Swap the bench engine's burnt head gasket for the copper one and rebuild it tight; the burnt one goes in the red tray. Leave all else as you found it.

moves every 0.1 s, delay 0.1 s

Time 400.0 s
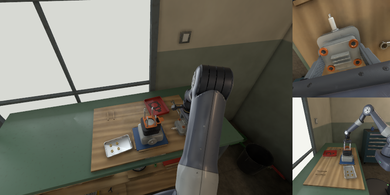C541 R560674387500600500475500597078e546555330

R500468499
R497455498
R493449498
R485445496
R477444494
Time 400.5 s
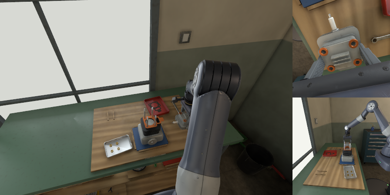C541 R559657387500600500475500597078e544547321

R469445492
R463448490
R461451489
R460453490
R457455489
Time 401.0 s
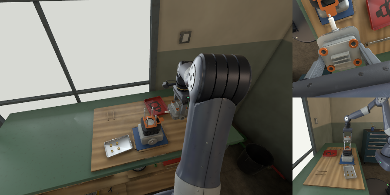C541 R542630382500600499475501597078e535536306

R453461488
R451475487
R450486487
R455493487
R466498490
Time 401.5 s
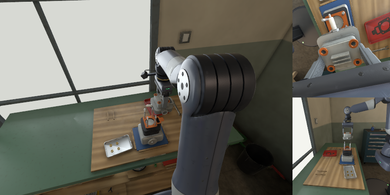C541 R514614375500600500475500597078e526532294

R479504494
R490508497
R498505499
R501499499
hold
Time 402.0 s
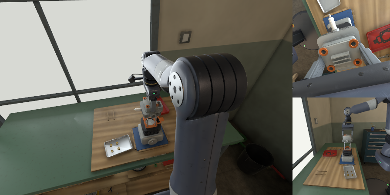C541 R505618373500600500475500597078e524532295

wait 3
R500497499500499500500
R500499499
R500501499501499500500
R501502499
R501502499500499500500
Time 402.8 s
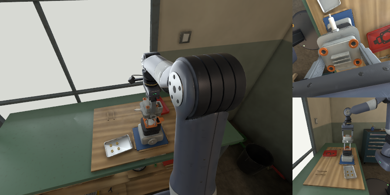C541 R505619373500600500474500596078e524532295

R501502498
R501501499
R500502499
R500501499
R500501499
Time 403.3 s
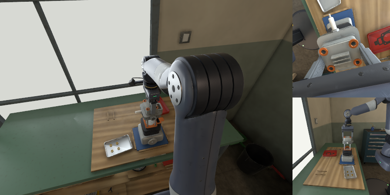C541 R505622373500600500473500596078e524532296

R501501499
R501501499
R501501499
R500502499
R500502499
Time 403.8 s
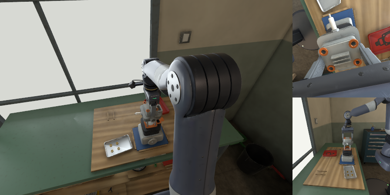C541 R505625373500600500473500596078e524533297

R500501499
R500501499
R500502499
R501502499
R501501499
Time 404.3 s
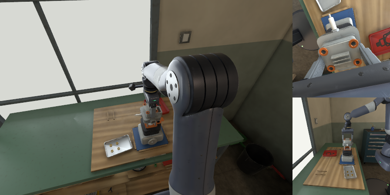C541 R505628373500600500473500596078e523533298

R500501499
R500501499
R500501499
R500502499
R500502499
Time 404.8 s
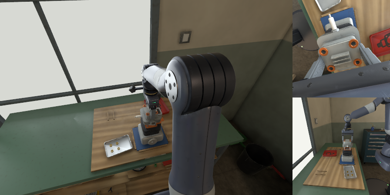C541 R505631373500600500473500596078e523534300

R500501499
R500501499
R500501499
R500502499
R500502499
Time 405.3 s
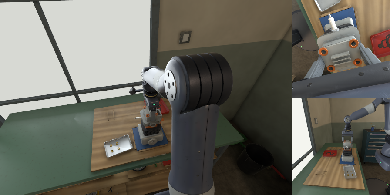C541 R505634373500600500473500596078e523534300

R500502499
R500494499
hold
hold
hold
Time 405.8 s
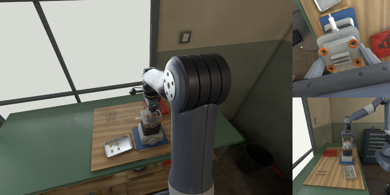C541 R505634373500600500473500596078e523534301

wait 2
R501496499500500500500
R501496499500501500500
R501497499
R501500499
R501501499
R501501499
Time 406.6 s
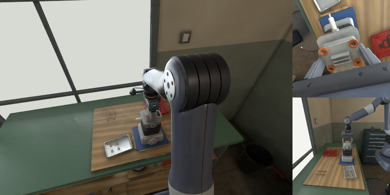C541 R505636373500600500474500597078e523535301

R501501499
R501502498
R501502498
R501501499
R501500499
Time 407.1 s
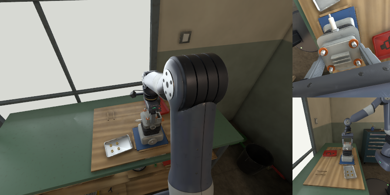C541 R505639373500600500474500597078e522535302

hold
hold
R501496499
hold
hold
hold
R501499499500500500514
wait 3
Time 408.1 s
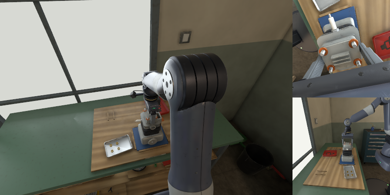C541 R505639373500600500474500597088e522535303

R500493499
R500476499
R497464499500497500500
R489468496500488500500
R477478492500480500500
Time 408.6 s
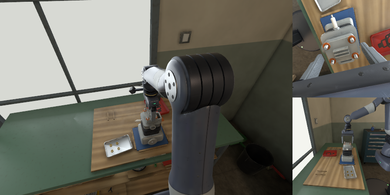C541 R505630373500600500473500596092e523534299

R463489488500476500500
R452498485500474500460
R447506484500472500460
R448513484500471501460
R450521484500470501460
